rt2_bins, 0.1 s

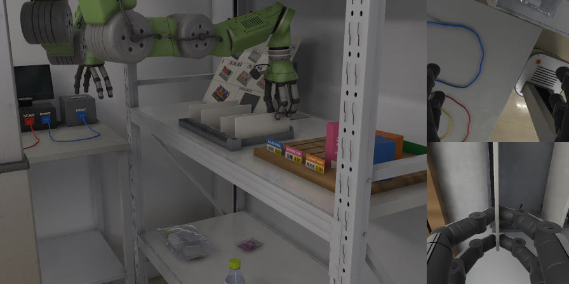R 608 -58 74, 9 2 -100, -1 100 2, 0, tips 19 -7 145, 18 6 146, -18 6 146, -18 -7 146. L 238 525 81, 0 0 -100, 32 -95 0, 126, tips 18 74 147, 18 -74 147, -18 -74 147, -18 74 147. Base. Camera -166 -1137 359, 45 85 -27, 89 -46 -1

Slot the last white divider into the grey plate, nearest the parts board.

0 128 129 127 128 128 128 255 128 128 128 128 128 128 128 128 128 128 128 128 128 128 128 128 128 128 0 128 128 128 128 128 128 128 128 128 128 128 128 128 128 128
